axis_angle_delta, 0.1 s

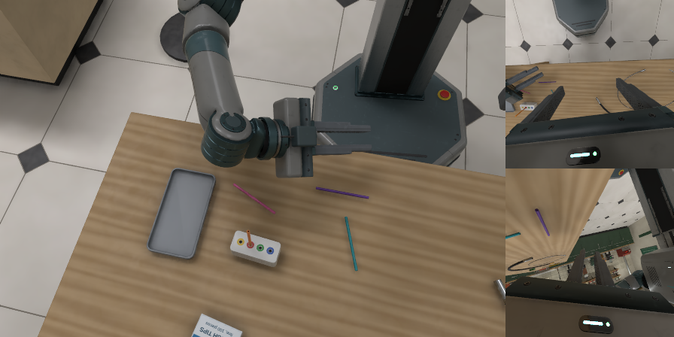R 541 -220 86, -31 87 -39, -89 -13 43, 22. L 574 7 274, 0 0 -100, 0 100 0, 128. Camera 949 -340 761, -44 -9 -89, -12 99 -4

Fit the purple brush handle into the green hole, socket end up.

right position: -0.5 0.8 -2.3; rotation: 0.37 -0.52 0.77 7.2
left position: 0.0 0.0 0.0; rotation: -0.88 -0.36 0.30 0.1
